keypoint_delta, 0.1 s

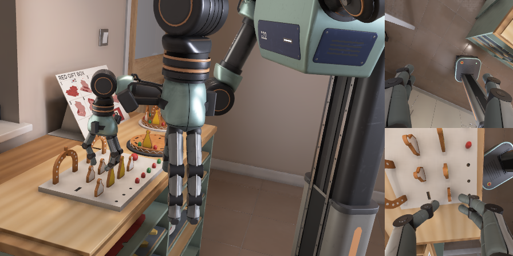R -221 448 1050, 0 100 0, 93 0 -36, 36, tips 0 -27 145, 12 26 147, -12 26 146. L -1 231 488, 0 100 0, -19 0 98, 126, tips 0 75 145, 12 -74 147, -12 -74 147. Base. Camera 573, 3 29 96, 100 -10 0

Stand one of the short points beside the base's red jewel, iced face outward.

R499522490502500495496500505t500501500i500500500m500500500 L500500500500500500500500500 B500500500
